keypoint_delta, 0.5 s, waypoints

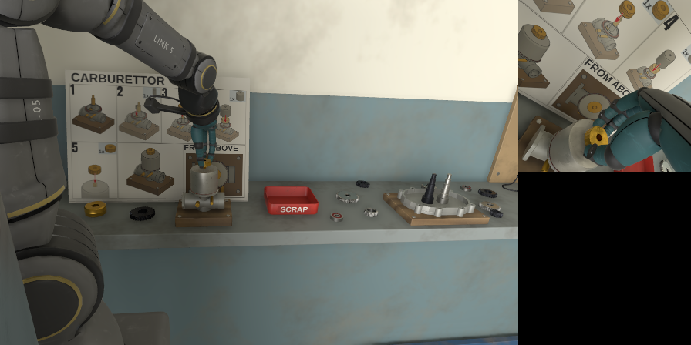R -103 239 666, 0 100 -1, 15 1 99, 19, tips 13 23 105, 20 55 105, 5 55 106. Base. Camera 376, 2 36 93, 100 -6 0

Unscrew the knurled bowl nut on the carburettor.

R500499500526500527474499476t500515495i499493498m501493497 B500500500
